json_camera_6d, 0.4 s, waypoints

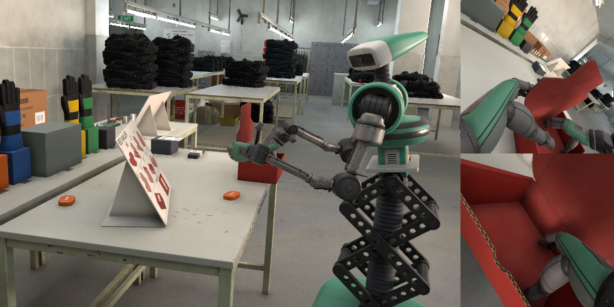R 153 72 2101, -9 96 28, -98 -3 -21, 96, tips 15 -12 122, 21 106 124, 5 107 125, -13 107 122, -28 104 102. L 68 -25 1875, 30 -1 95, 95 10 -30, 96, tips 15 12 123, 21 -106 124, 4 -106 125, -13 -107 122, -28 -104 102. Base. Camera 1305, 5 -98 -21
{"right": {"position": [0.153, 0.072, 2.101], "rotation": [0.196, 0.294, -0.936, -0.976, -0.031, -0.214], "gripper": 0.096, "thumb": [0.015, -0.012, 0.122], "index": [0.021, 0.106, 0.124], "middle": [0.005, 0.107, 0.125], "ring": [-0.013, 0.107, 0.122], "little": [-0.028, 0.104, 0.102]}, "left": {"position": [0.068, -0.025, 1.875], "rotation": [0.090, -0.995, -0.042, 0.949, 0.099, -0.298], "gripper": 0.096, "thumb": [0.015, 0.012, 0.123], "index": [0.021, -0.106, 0.124], "middle": [0.004, -0.106, 0.125], "ring": [-0.013, -0.107, 0.122], "little": [-0.028, -0.104, 0.102]}, "base": [0.000, 0.000, 0.000]}

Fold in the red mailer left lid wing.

{"right": {"position": [0.153, 0.083, 2.103], "rotation": [0.200, 0.290, -0.936, -0.977, -0.011, -0.213], "gripper": 0.096, "thumb": [0.018, -0.008, 0.123], "index": [0.021, 0.107, 0.124], "middle": [0.005, 0.107, 0.126], "ring": [-0.013, 0.107, 0.122], "little": [-0.029, 0.105, 0.103]}, "left": {"position": [0.117, -0.013, 1.876], "rotation": [0.089, -0.995, -0.041, 0.950, 0.097, -0.297], "gripper": 0.096, "thumb": [0.015, 0.012, 0.123], "index": [0.021, -0.106, 0.124], "middle": [0.004, -0.106, 0.125], "ring": [-0.012, -0.106, 0.121], "little": [-0.028, -0.105, 0.102]}, "base": [0.000, 0.000, 0.000]}
